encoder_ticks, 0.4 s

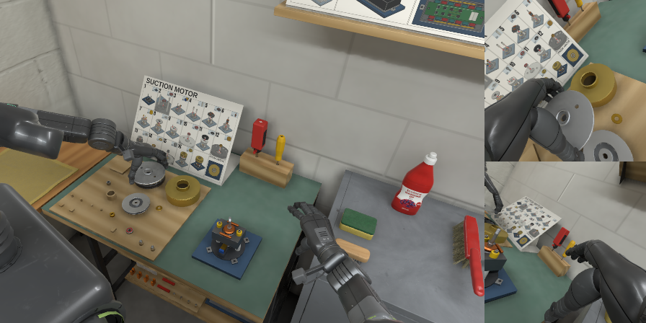R joints 95 53 -128 87 -136 -30 -134, 558 -183 152, 33 56 -76, 49 59 64, 96, tips 15 -12 123, 21 106 124, 4 106 125, -13 107 122, -28 104 102. L joints 91 72 -108 110 57 -40 47, 475 321 104, 1 -6 -100, -99 15 -2, 96, tips 12 14 121, 22 -108 121, 3 -108 122, -13 -103 120, -29 -106 101. Torso joints 318. Base. Camera -17 -388 868, 63 44 -64, 62 -79 7
3133,2650,597,3032,505,1703,521,96,15,-12,123,21,106,124,4,106,125,-13,107,122,-28,104,102,3078,2869,818,3305,2697,1591,2583,96,12,14,121,22,-108,121,3,-108,122,-13,-103,120,-29,-106,101,318,0,0,2048

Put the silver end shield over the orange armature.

3133,2650,597,3032,505,1703,521,96,15,-12,123,21,106,124,4,106,125,-13,107,122,-28,104,102,3060,2767,868,3371,2599,1459,2780,92,11,11,121,22,-107,121,3,-106,122,-13,-100,121,-29,-108,100,318,0,0,2048
